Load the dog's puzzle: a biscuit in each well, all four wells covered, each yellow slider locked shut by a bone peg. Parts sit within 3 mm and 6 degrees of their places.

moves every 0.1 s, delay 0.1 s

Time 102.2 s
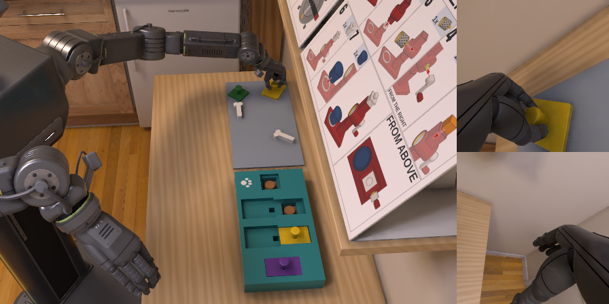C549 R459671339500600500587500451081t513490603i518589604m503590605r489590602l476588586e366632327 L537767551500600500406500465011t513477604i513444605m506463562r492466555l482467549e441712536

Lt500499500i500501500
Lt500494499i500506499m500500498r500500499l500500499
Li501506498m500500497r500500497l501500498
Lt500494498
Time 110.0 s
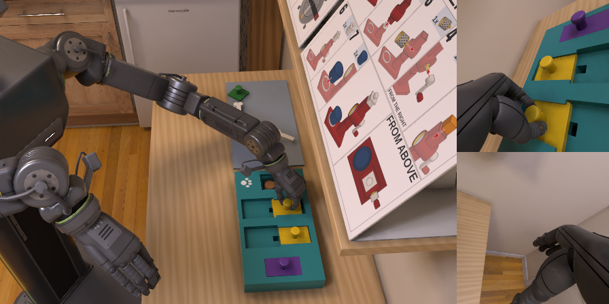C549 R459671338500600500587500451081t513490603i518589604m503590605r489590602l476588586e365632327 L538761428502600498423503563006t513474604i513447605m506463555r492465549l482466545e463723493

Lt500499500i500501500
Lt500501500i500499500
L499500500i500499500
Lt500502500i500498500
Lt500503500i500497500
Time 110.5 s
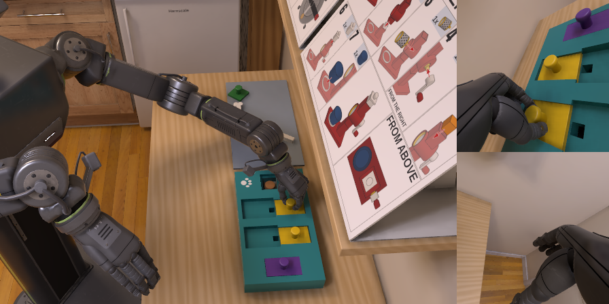C549 R459671338500600500587500451081t513490603i518589604m503590605r489590602l476588586e365632327 L539761428502600498422503563008t513475604i513446605m506463555r492465549l482466545e463723493

Lt500506500i500494500m500500501r500500501l500500501
Lt500507500i500494500m500500504r500500502l500501502
Li500495500m500500505l501502502
Lm500500505l501501502
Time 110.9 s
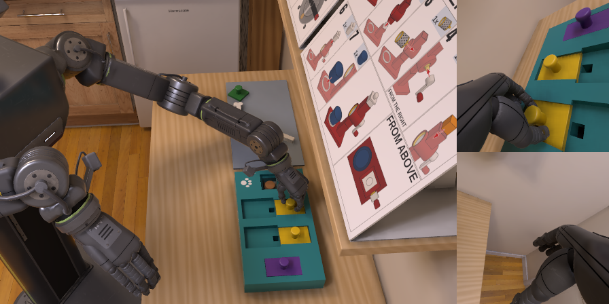C549 R459671338500600500587500451081t513490603i518589604m503590605r489590602l476588586e365632327 L539761428502600498422503563018t513482604i513439605m506463559r492465551l482467546e463723493

Lr500500502l501501502
Lm499500502
hold
Lr500500502l500500501
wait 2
L499486501r500501501l500499501
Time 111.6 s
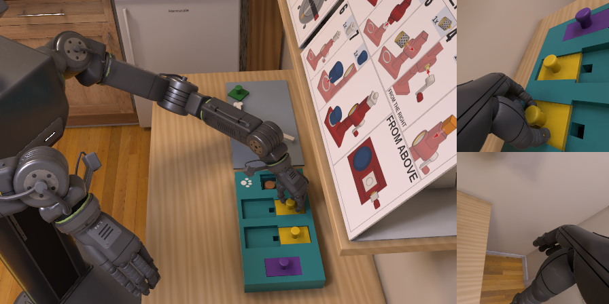C549 R459671338500600500587500451081t513490603i518589604m503590605r489590602l476588586e365632327 L539761428502600498422503563020t513483604i513438605m505463562r492465554l482468549e463723493

L498472503500499500500
L496461513500495500500
L492458526500490500500t499502500i499498500
L488466543500486500500
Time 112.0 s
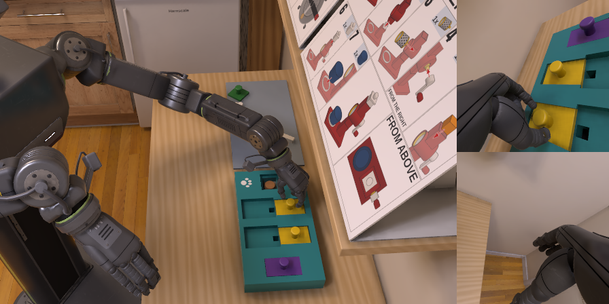C549 R459671338500600500587500451081t513490603i518589604m503590605r489590602l476588586e365632327 L538755429502600498422503562020t513483604i513438605m505463562r492466555l482467550e464721494

L484477556500483500500t500502500
L482487565500481501500t500501500
L481494568500481501500
L481498570501480501500
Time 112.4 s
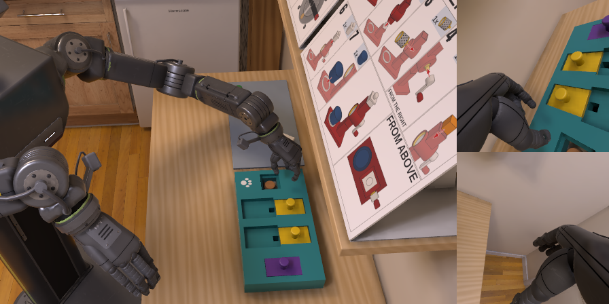C549 R459671339500600500587500451081t513490603i518589604m503590605r489590602l476588586e365632327 L534746447503600498411503545022t513485604i512436605m505463562r492466555l482467550e458719512

L480500570501480501500
L480502570501480501500
L480503570501480501500
L480505570501480501500
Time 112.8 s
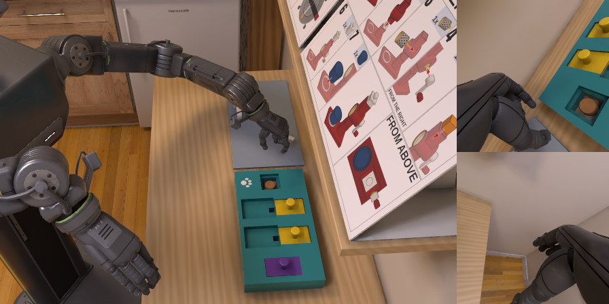C549 R459671339500600500587500451081t513490603i518589604m503590605r489590602l476588586e366632327 L528746469502600499403502525023t513485604i512436605m505463562r492466555l482467550e448713529

L480505569501480501500
L480506568500480501500
L481506568500480501500
L481507569501480501500
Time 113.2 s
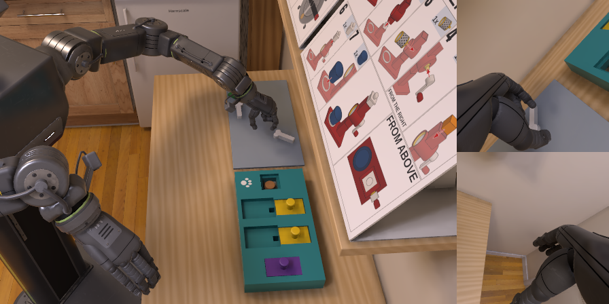C549 R459671339500600500587500451081t513490603i518589604m503590605r489590602l476588586e366632327 L523748488502600499400502506023t513485604i512436605m505463562r492466555l482467550e440707539

L480508570501480500500
L480509572501479500500
L479510572501479501500
L479511572501479501500
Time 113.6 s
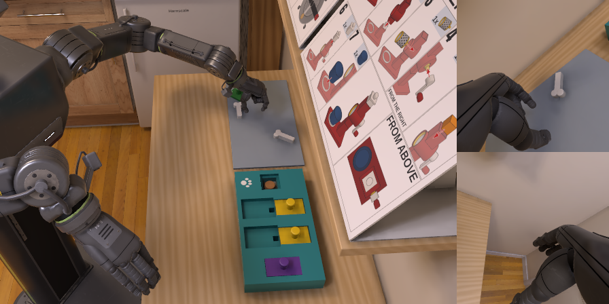C549 R459671339500600500587500451081t513490603i518589604m503590605r489590602l476588586e366632327 L517751512502600499402501483023t513485604i512436605m505463562r492466555l482467550e424712544

L479512571501479501500
L480513569501480501500
L481514565501481501500
L483515555501484501500e482505501
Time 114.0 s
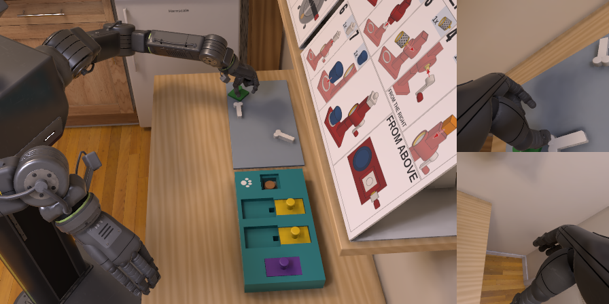C549 R459671339500600500587500451081t513490603i518589604m503590605r489590602l476588586e366632327 L511754531501600499407500464023t513485604i512436605m505463562r492466555l482467550e416715544

L487514542501487501500
L491510526
L495505513501495500500
hold
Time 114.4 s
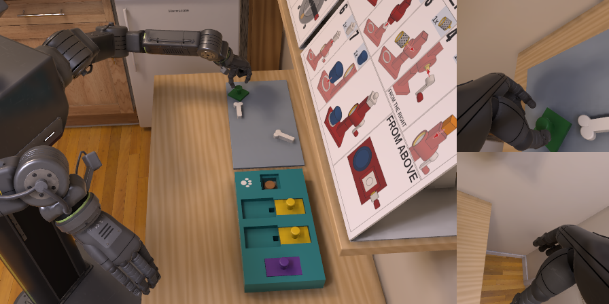C549 R459671339500600500587500451081t513490603i518589604m503590605r489590602l476588586e366633327 L507758546500600499413499451023t513485604i512436605m505463562r492466555l482467550e412717545

hold
hold
L498499500
hold
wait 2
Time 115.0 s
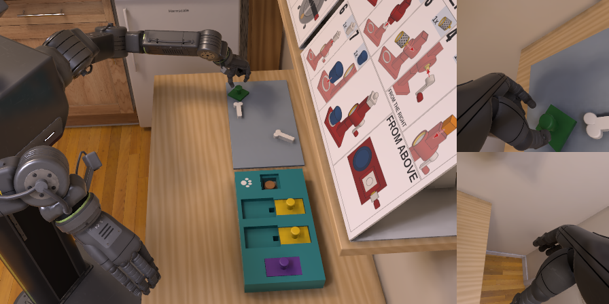C549 R459671339500600500587500451081t513490603i518589604m503590605r489590602l476588586e366633327 L507759547500600500414500449023t513485604i512436605m505463562r492466555l482467550e411717544

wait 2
L498507499
L498516499
L498522499
L499522499
L499516500
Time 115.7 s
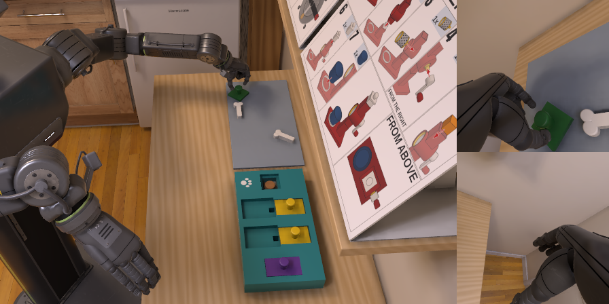C549 R459671339500600500587500451081t513490603i518589604m503590605r489590602l476588586e366633327 L507764547500600500414500449023t513485604i512436605m505463562r492466555l482467550e411719543

hold
hold
Lt500497500i500503500
Lt500492500i500509500
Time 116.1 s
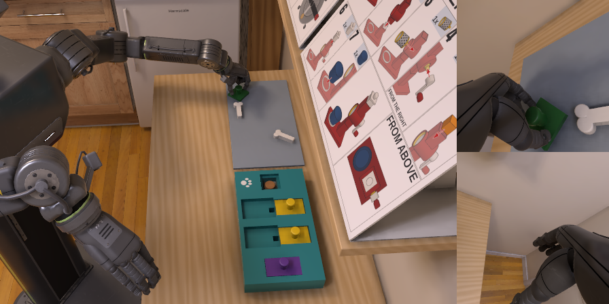C549 R459671339500600500587500451081t513490603i518589604m503590605r489590602l476588586e366633327 L507767547500600500414500449022t513485604i512436605m505463562r492466555l482467550e411720543

Lt500495500i500506500
Lt501494499i501506499m500500499r500500499l500500499
Lt500499500i500503500m500500501r500500501l500500501
Lt500497500i500505500
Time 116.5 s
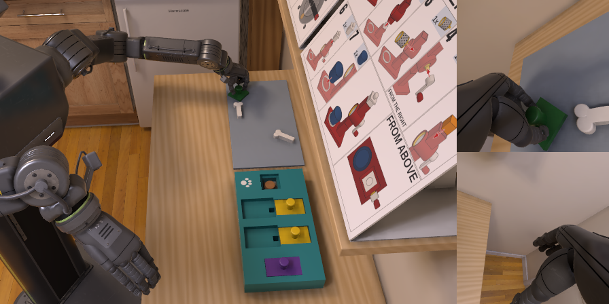C549 R459671339500600500587500451081t513490603i518589604m503590605r489590602l476588586e366633327 L507767547500600500414500449011t513478604i513444605m505464561r492466555l482467549e411720543

Lr500500501l500500501
Lt500497500
Lt500497500
Li501505499m500500499r500500499l500500499
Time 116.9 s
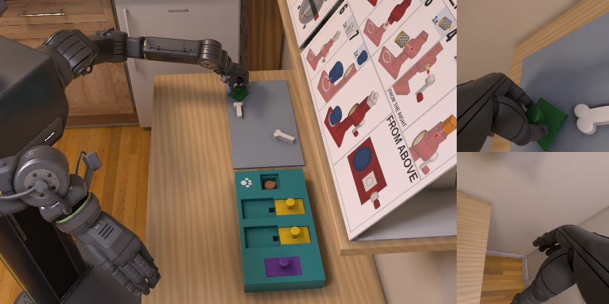C549 R459671339500600500587500451081t513490603i518589604m503590605r489590602l476588586e366633327 L507767547500600500414500449008t513476604i513447606m505464563r492466556l482467551e411720543

Lt500496499i501507498m500500497r500500497l501500498
Lt500495499i501508498
Lm500500497l501500498
Lt500494499i500505499m500500497r500500498l500500498
Lr500500498l500500498
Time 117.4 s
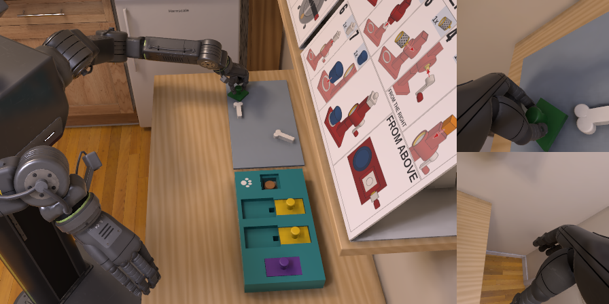C549 R459671339500600500587500451081t513490603i518589604m503590605r489590602l476588586e366633327 L507767547500600500414500449007t513476604i513449605m505463559r492466553l483467548e411720543

Lm500500497r500500498l500500498
hold
L498497499t501496499i501504499r499499499l500499499
L499487499500501500500t500497499m500500501
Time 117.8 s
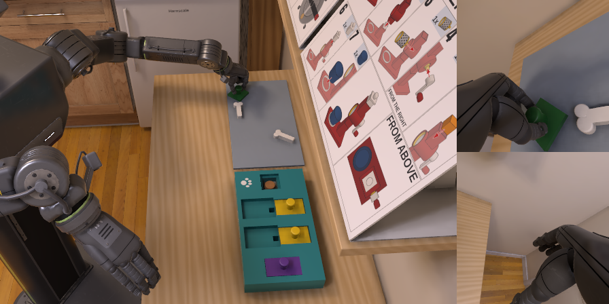C549 R459671339500600500587500451081t513490603i518589604m503590605r489590602l476588586e366633327 L507767547500600500414500449007t513475604i513449606m505463556r492466551l482467546e411720543

L499474495500503500500t500498499i500503499r500499500l500499500
L503464481500507500500m500500502r500500501l500500501
L506462464500511500500t500496499i500504499e510486506
L509465448500514500500t501494499i501505499e517486505
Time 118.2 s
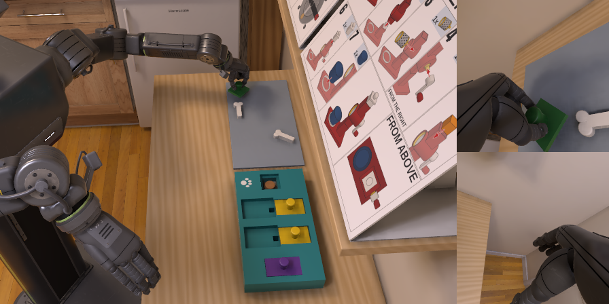C549 R459671339500600500587500451081t513490603i518589604m503590605r489590602l476588586e366633327 L507759544500600500412500452007t513476604i513448605m505463558r492466551l482466546e411718544

L511471439500515500500m500500499r500500499l500500499e523484504
L512477434500516500500i501506498e529475506
L512482432500516500500i501507498m500500498r500499498e533472505
L512486430499517500500t500495499i501506498e537471502
